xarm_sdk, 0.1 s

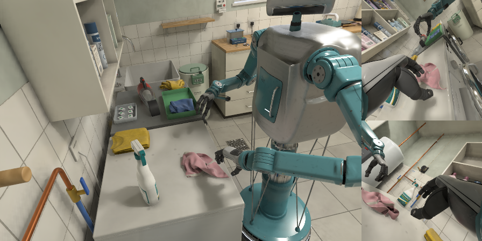R 404 -83 1001, 47 63 -62, 38 49 78, 46, tips 15 16 125, 21 77 126, 4 77 126. L 369 217 930, 17 -27 -95, -47 82 -32, 52, tips 15 -13 124, 21 -80 125, 4 -80 125. Base. Camera 562 820 1555, -5 -84 -53, -99 12 -10
right.set_servo_cartesian([403.8, -82.9, 1001.3, 128.3, -0.4, 142.9])
right.set_gripper_position(403)
right.move_thumb(15.2, 16.5, 124.6)
right.move_index(21.5, 76.7, 125.7)
right.move_middle(3.8, 77.4, 125.9)
left.set_servo_cartesian([368.9, 216.7, 930.3, -161.1, 0.9, -150.2])
left.set_gripper_position(457)
left.move_thumb(15.0, -13.5, 124.1)
left.move_index(20.7, -79.9, 125.4)
left.move_middle(4.0, -80.4, 125.4)
base.move(0.0, 0.0, 0.0)

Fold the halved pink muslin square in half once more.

right.set_servo_cartesian([403.7, -82.7, 1001.1, 128.3, -0.4, 142.9])
right.move_thumb(15.5, 16.8, 124.9)
right.move_middle(3.6, 77.5, 125.8)
left.set_servo_cartesian([371.0, 210.5, 923.9, -166.0, 0.5, -157.8])
left.set_gripper_position(459)
left.move_thumb(15.0, -13.2, 124.1)
left.move_index(20.7, -80.0, 125.4)
base.move(0.1, 0.0, 0.0)
